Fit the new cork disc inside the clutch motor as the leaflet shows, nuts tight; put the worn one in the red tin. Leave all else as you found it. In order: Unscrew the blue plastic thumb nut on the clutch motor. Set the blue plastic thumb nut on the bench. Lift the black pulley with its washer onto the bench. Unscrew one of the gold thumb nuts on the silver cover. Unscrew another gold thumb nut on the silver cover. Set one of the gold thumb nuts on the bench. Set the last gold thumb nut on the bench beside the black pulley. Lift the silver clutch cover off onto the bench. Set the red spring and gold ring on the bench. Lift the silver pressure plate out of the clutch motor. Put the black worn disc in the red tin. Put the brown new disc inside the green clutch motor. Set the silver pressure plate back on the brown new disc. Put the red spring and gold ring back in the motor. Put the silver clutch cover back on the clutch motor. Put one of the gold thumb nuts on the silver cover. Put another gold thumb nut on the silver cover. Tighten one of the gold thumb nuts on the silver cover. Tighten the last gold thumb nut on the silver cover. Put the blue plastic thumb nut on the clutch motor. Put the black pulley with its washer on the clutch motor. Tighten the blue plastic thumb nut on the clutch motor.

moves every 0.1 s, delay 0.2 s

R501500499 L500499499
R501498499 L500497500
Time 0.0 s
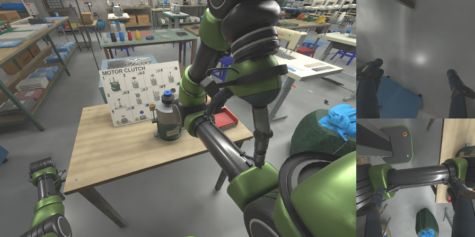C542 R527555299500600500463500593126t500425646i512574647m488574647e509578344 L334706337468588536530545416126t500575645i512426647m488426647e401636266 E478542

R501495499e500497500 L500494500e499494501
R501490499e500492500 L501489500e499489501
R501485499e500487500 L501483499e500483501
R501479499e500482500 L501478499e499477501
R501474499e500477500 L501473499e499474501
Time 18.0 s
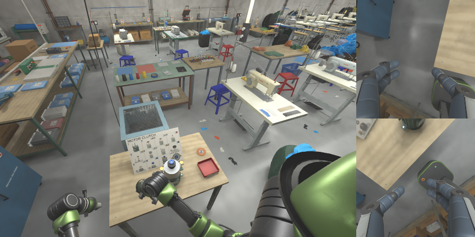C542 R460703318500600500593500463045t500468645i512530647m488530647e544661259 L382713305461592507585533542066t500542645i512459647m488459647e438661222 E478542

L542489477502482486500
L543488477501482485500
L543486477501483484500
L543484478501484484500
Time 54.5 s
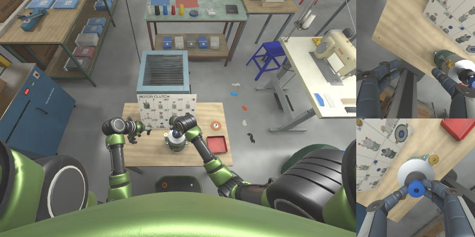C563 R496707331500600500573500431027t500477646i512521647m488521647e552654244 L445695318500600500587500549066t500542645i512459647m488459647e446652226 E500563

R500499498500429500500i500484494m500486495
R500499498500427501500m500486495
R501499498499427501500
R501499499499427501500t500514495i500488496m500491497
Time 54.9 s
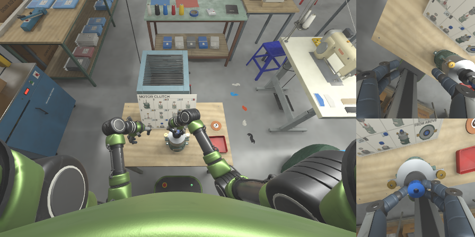C563 R496707331501600501600499498024t500479645i512520646m488519646e550653250 L445695318500600500587500549066t500542645i512459647m488459647e446652226 E500563

R501499499499442501500
R500499499499464501500t500516495m500490497
Rt500518494i500486495m500488496
Rt500515495i500487496m500490497
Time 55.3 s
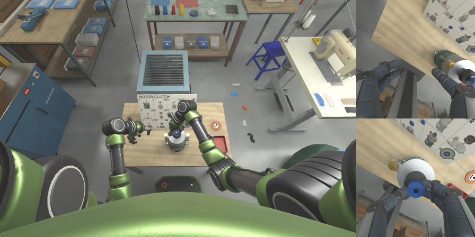C563 R496707331500600500574500568024t500478645i512520646m488519646e545651262 L445695318500600500587500549066t500542645i512459647m488459647e446652225 E500563

Rt500514495i500488496
hold
R500499499t500510497i500491497m500493498
Rt500503499i500497499m500498499
R500499499500506500500t500499500i500501500m500501500
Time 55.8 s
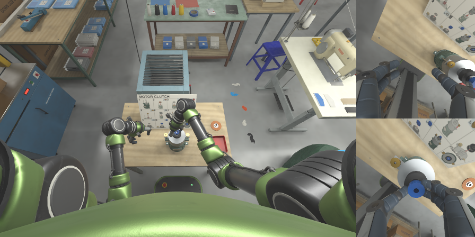C563 R496707331500600500568500573024t500478645i512520647m488519646e543651265 L445695318500600500587500549066t500542645i512459647m488459647e446652225 E500563

R500498499500526500500t500498500i500502500m500502500
R500498499500548500500t500497500i500503500m500503500
R500498499500564500500t500496500i500504500m500504500
R501498499500570500500t500497500
R501498499501572500500t500499500i500503500m500503500
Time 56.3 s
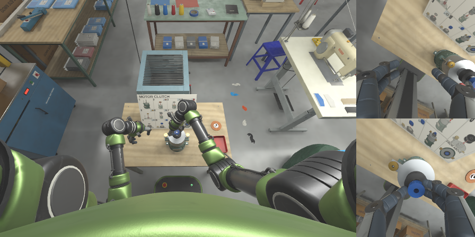C563 R496707331500600500583500555030t500476645i512522647m488522646e545652261 L445695318500600500587500549066t500542645i512459647m488459647e446652225 E500563

R500499499501572501500i500502500
R499499499501571501500t500499500
R499499500501566501500t500503500i500495500m500496500
R499500501502546501500t500504500m500495500
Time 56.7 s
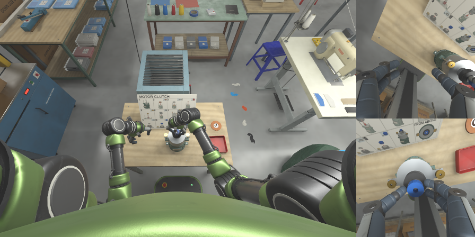C563 R496707331501600499597499478036t500473645i512526647m488526646e550653250 L445695318500600500587500549066t500542645i512459647m488459647e446652226 E500563

R499501500502525501500i500495500
Rt500504500i500495500m500495500
R500500498500498500500t500504500i500499500m500495500
R500500498500478500500t500500501i500499500m500499500
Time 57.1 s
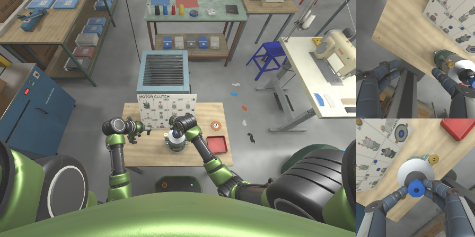C563 R496707331500600500568500427029t500476645i512522647m488522647e552654244 L445695318500600500587500549066t500542645i512459647m488459647e446652226 E500563

R500500498500457500500t500507498i500493498m500494498
R500500498500440500500t500515494i500487495m500489496
R500499499500432500500m500491497
R500499499500428500500t500515494i500487496m500492497
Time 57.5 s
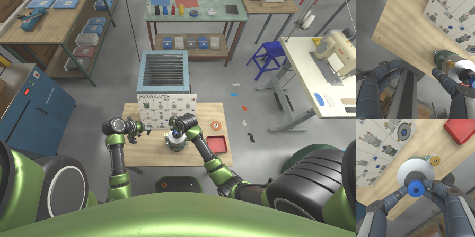C563 R496707331500600500580500440026t500477646i512521647m488520646e552654245 L445695318500600500587500549066t500542645i512459647m488459647e446652226 E500563

R500498499500427501500
R500498499500427501500t500516494i500486496m500490497
R500498499499429501500t500514495i500487496m500491497
R500498499499448501500t500505499i500495499m500496499
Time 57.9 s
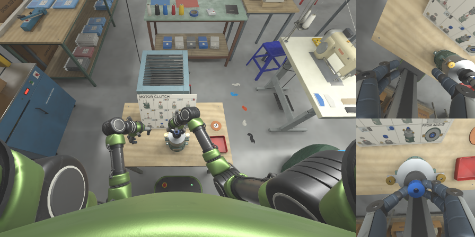C563 R496707331501600500599499515024t500479645i512521646m488519646e548653254 L445695318500600500587500549066t500542645i512459647m488459647e446652226 E500563

R500498499499474500500t500499500i500501500m500501500
R500498500500511500500t500498500i500502500m500502500
R500498500500541500500t500497500i500503500m500503500
R500498500500561500500t500496500i500504500m500504500
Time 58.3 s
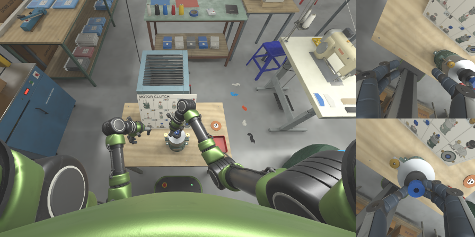C563 R496707330500600500571500571026t500478645i512522647m488520646e544651264 L445695318500600500587500549066t500542645i512459647m488459647e446652225 E500563

R500498499500570500500
R500498499500572500500t500499500
R500499499501572501500t500499500m500502500
R500499500501571501500m500502500
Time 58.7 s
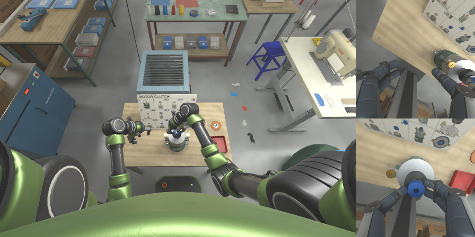C563 R496707331501600500597499523034t500474645i512526647m488524646e547653256 L445695318500600500587500549066t500542645i512459647m488459647e446652225 E500563

R500500500501568501500t500501501i500497500m500498501
R499500500501551501500t500504501i500494500m500496501
Rm500495500
Rt500506500i500494500m500494500
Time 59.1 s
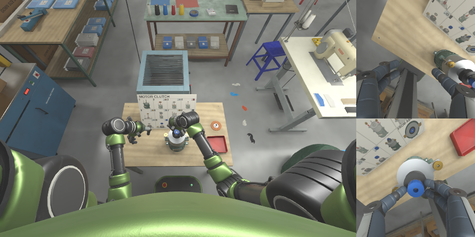C563 R496707331501600499583499445035t500473645i512526647m488525646e551654246 L445695318500600500587500549066t500542645i512459647m488459647e446652226 E500563

R500500499501501500500t500506500i500499500m500494500
R500500498500483500500t500502499i500498499m500499499
R500501498500461500500t500507497i500492497m500494497
R501501498500443500500t500515493i500486495m500488495
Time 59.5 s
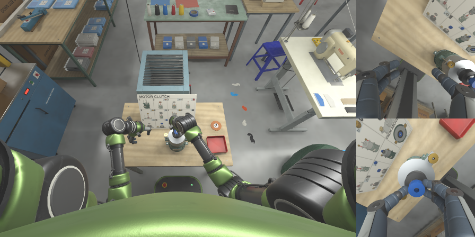C563 R496707331500600500567500426026t500478646i512522647m488521647e552654244 L445695318500600500587500549066t500542645i512459647m488459647e446652226 E500563

R500500499500433500500t500523490i500482493m500484494
R500499499500429501500t500522491i500483494m500485495
R500499499500427501500
R501498499500426501500t500520492
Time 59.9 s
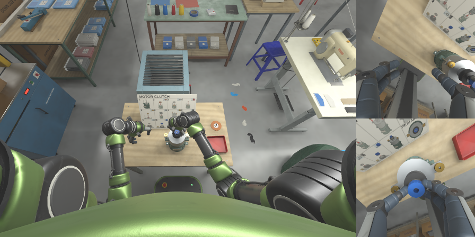C563 R496707331501600500595499469023t500479645i512521646m488519646e551653248 L445695318500600500587500549066t500542645i512459647m488459647e446652226 E500563

R501498499500427501500
R500498499499443501500
R500498499499466500500
hold
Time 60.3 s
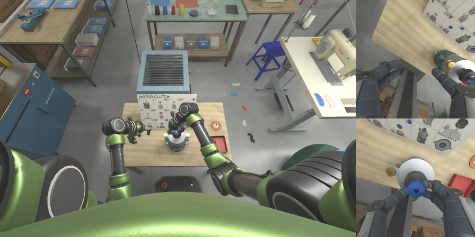C563 R496707331500600501587499550023t500479645i512521646m488518646e545652260 L445695318500600500587500549066t500542645i512459647m488459647e446652226 E500563

hold
hold
hold
Rt500514495i500488497m500490497
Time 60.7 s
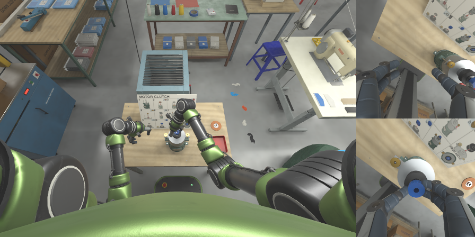C563 R496707330500600500568500573023t500480645i512521646m488519646e543651264 L445695318500600500587500549066t500542645i512459647m488459647e446652225 E500563

R499498500500505500500t500503499i500497499m500498499
R499498500500524500500t500499500i500501500m500501500
R499498500500546500500t500498500i500502500m500502500
R500497500500563501500t500497500i500503500m500503500
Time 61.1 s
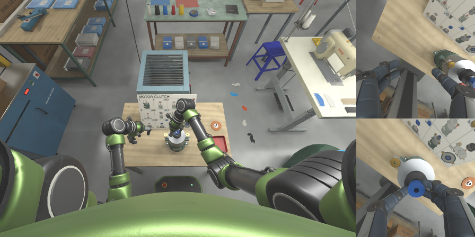C563 R496707330500600500570500571025t500479645i512522647m488520646e543651264 L445695318500600500587500549066t500542645i512459647m488459647e446652225 E500563

R500498500500570501500t500497500i500504500m500503500
R501499499500572501500t500497500
R501499499501572501500t500498500m500502500
R500500499501571500500
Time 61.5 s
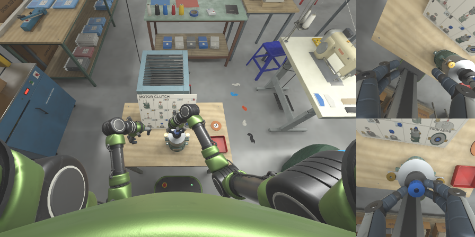C563 R496707331501600499599499511032t500475645i512525647m488524647e547653256 L445695318500600500587500549066t500542645i512459647m488459647e446652225 E500563

R500499499502567501500t500503500i500497500m500497500
R499500500502549501500t500504500i500495500m500495500
Ri500495500
R499500499t500504500i500495500m500495500
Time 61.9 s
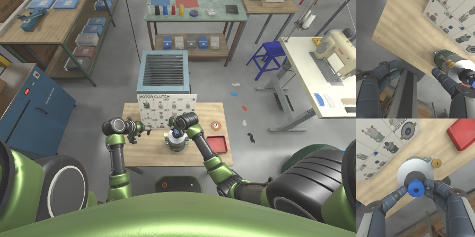C563 R496707331501600499577499436032t500475645i512525647m488524646e551654246 L445695318500600500587500549066t500542645i512459647m488459647e446652226 E500563

R500500499500499500500t500504501i500499500m500499500
R500501498500481500500t500501501
R500501498499460500500t500506498i500493498m500494498
R500501498500442500500t500514494i500487496m500487496
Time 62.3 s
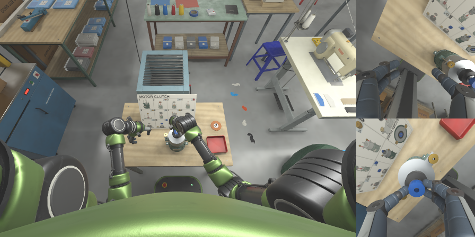C563 R496707331500600500568500427027t500478646i512523647m488522647e552654244 L445695318500600500587500549066t500542645i512459647m488459647e446652226 E500563

R500499499500432500500t500521490i500482494m500483494
R500499499500428501500m500485495
R500499499500427501500m500484494
R500498499500427501500m500484495
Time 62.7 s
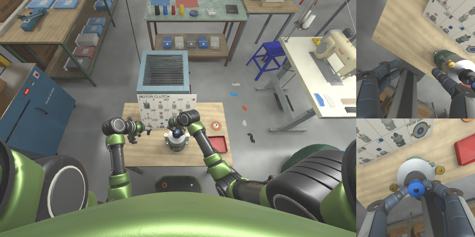C563 R496707331501600500598499481023t500480645i512520646m488519646e550653248 L445695318500600500587500549066t500542645i512459647m488459647e446652226 E500563

R500498499500428501500t500517493i500486495m500487495
R500498499500446501500t500507498i500494499m500494499
R500498499499471501500t500499500i500501500m500501500
R500498500499507500500t500498500i500502500m500502500
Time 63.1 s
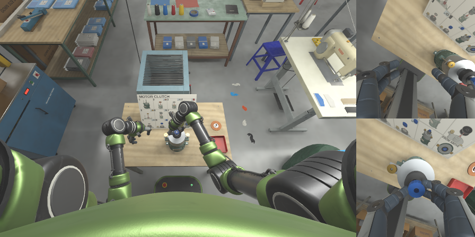C563 R496707331500600501580499559023t500480644i512520646m488519646e545652260 L445695318500600500587500549066t500542645i512459647m488459647e446652226 E500563

R500498500500538499500t500497500i500503500m500503500
R500498500500560499500t500497500i500503500m500503500
R500498499500569500500t500495500i500504500m500505500
R500498499500572501500
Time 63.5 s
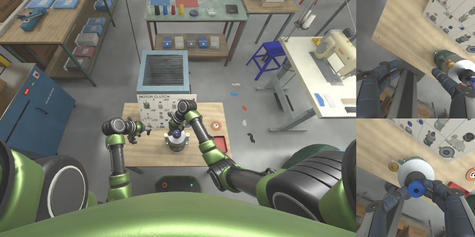C563 R496707331501600500585499552030t500476645i512523647m488523647e545651262 L445695318500600500587500549066t500542645i512459647m488459647e446652225 E500563

R500499499501572501500
R501500500501571501500
R500500500501569501500t500501501i500498500m500498500
R499500500502553501500t500504501i500495500m500495500
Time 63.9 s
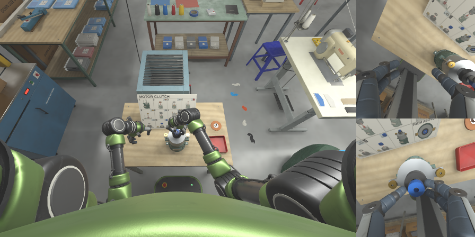C563 R496707331501600499596499473038t500472645i512527647m488527647e549653251 L445695318500600500587500549066t500542645i512459647m488459647e446652226 E500563

R499500499502531501500i500495500
Rt500505500i500495500m500495500
R500500499500502500500t500506500i500499500m500495500
R500500499500484500500t500506500m500498500
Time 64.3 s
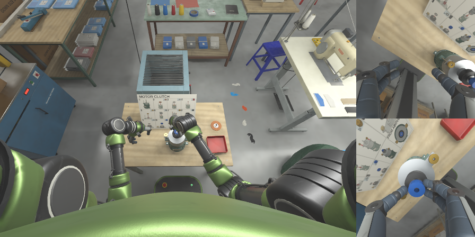C563 R496707331500600500568500426031t500475646i512523647m488523647e552654245 L445695318500600500587500549066t500542645i512459647m488459647e446652226 E500563

R500500498500463499500t500502500i500498500
R500500498500444500500t500509496i500491497m500492497
R500500498500434500500t500516493i500486495m500487495
R500500499500429501500t500522490i500483494m500484494
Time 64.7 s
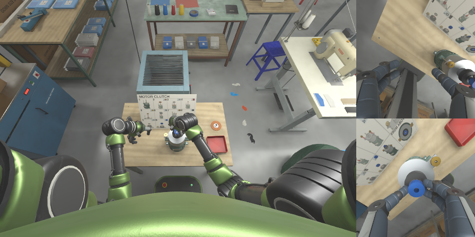C563 R496707331501600500582499443026t500478646i512522647m488521647e552654245 L445695318500600500587500549066t500542645i512459647m488459647e446652226 E500563

R500499499500427501500
R500499499500427501500
R501499499500427500500t500520492
R501498499500442501500
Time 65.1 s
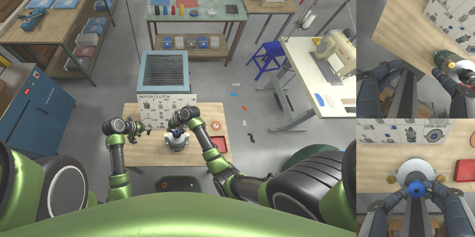C563 R496707331501600500598499519023t500480645i512521646m488520646e548653253 L445695318500600500587500549066t500542645i512459647m488459647e446652226 E500563

R500498499499464500500
hold
hold
R500499499500499500500
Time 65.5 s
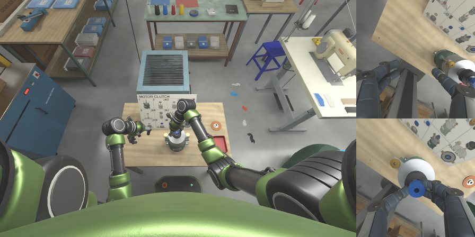C563 R496707330500600500570500572023t500480645i512521646m488520646e544651263 L445695318500600500587500549066t500542645i512459647m488459647e446652225 E500563

hold
hold
R500499500500501500500t500514495i500488497m500489497
R500499500500505500500t500504499i500497499m500497499
R500498500500524500500t500499500i500501500m500501500
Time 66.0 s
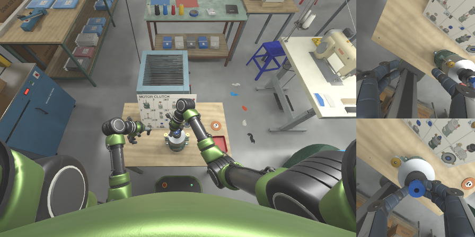C563 R496707330500600500568500573023t500480645i512521646m488520646e543651265 L445695318500600500587500549066t500542645i512459647m488459647e446652225 E500563

R500498500500546500500t500498500i500502500m500502500
R500498500500563500500t500497500i500503500m500503500
R500498500500570501500t500496500i500504500m500504500
R501498499501572501500t500495500m500504500
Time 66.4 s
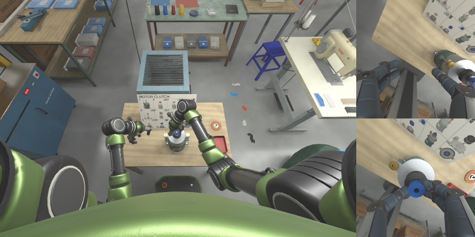C563 R496707331501600500582499557027t500478645i512522646m488522646e545651262 L445695318500600500587500549066t500542645i512459647m488459647e446652225 E500563

R501499499501572501500
R500499499501571500500t500498500
R499500500501567501500t500503500i500497500m500497500
R498500500502548501500t500505500i500495500m500496500
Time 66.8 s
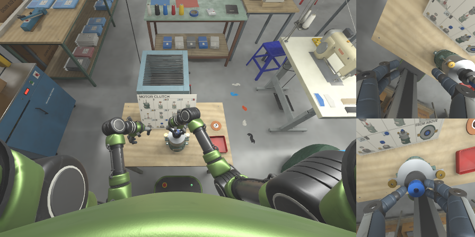C563 R496706331501600499598499479036t500473645i512526646m488526646e550653250 L445695318500600500587500549066t500542645i512459647m488459647e446652226 E500563

Rm500496500
R499500499501509501500t500505500i500495500m500496500
R500500499500500500500t500505500i500501500m500500501
R501500498500481500500t500505500i500501500m500501500
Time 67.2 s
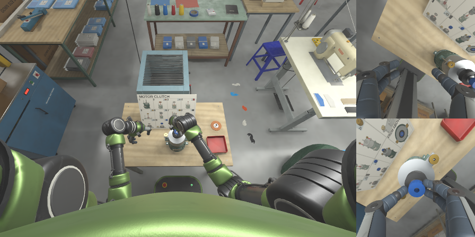C563 R496707332500600500568500427030t500476645i512523647m488524646e552654245 L445695318500600500587500549066t500542645i512459647m488459647e446652226 E500563

R500500498500459499500t500502499i500497499m500497499
R500500498500441500500t500509496i500490497m500490497
R500500498500432500500t500516493i500486496m500485496
R500499498500428501500m500487496
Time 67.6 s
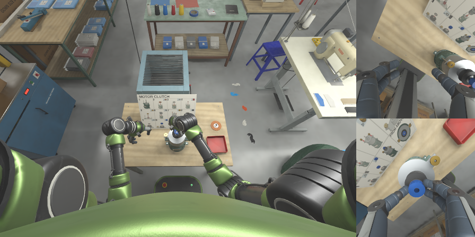C563 R496707331501600500579500438027t500479646i512523647m488524647e552654245 L445695318500600500587500549066t500542645i512459647m488459647e446652226 E500563

R500498498500427501500i500490497
R501497498499427501500
R501496499499429501500t500514495i500491497m500489496
R501496499499446501500t500516494i500489497m500487496
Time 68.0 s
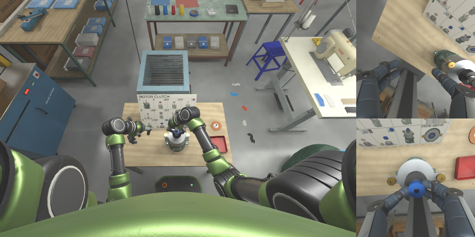C563 R496707331501600501599499513024t500480645i512520646m488521646e548653254 L445695318500600500587500549066t500542645i512459647m488459647e446652225 E500563

R500496499499468500500t500518493i500487496m500485495
Ri500488496
R500499499500497500500t500513495i500491497m500489496
hold
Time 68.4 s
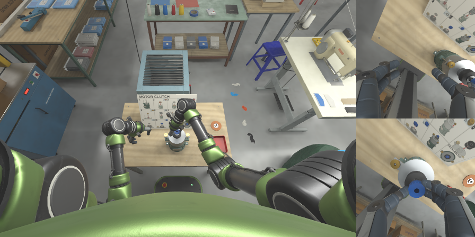C563 R496706330500600500570500571023t500480644i512520646m488522646e544651264 L445695318500600500587500549066t500542645i512459647m488459647e446652225 E500563

hold
R501493499i500490497 L514500502
R502484499500502500500 L528501506
R505471497500507500500 L545501510
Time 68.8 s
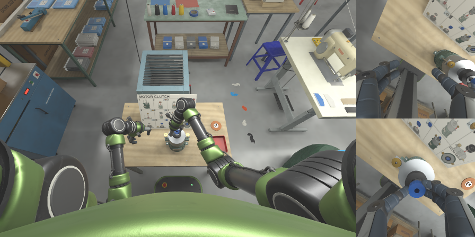C563 R496706331500600500568500573024t500481644i512520646m488522646e543651265 L445695318500600500587500549066t500542645i512459647m488459647e446652225 E500563

R510464492500512500500 L554501513
R525472482500516500500 L560501515
R540486471500518500500 L562501515
R551503463500519500500t500515495i500488496m500486496 L563502515
